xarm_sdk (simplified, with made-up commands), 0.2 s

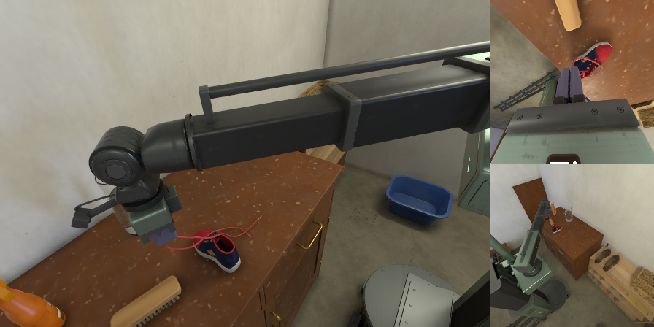R 558 590 370, -1 0 -100, 91 -41 -1, 1. Camera 247 675 724, 55 -58 -61, -77 -62 -10
arm.set_servo_cartesian([558.0, 589.8, 370.2, -179.5, 0.5, 65.8])
arm.set_gripper_position(9)

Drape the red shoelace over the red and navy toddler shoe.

arm.set_servo_cartesian([557.9, 589.8, 347.2, -179.5, 0.4, 65.7])
arm.set_gripper_position(0)
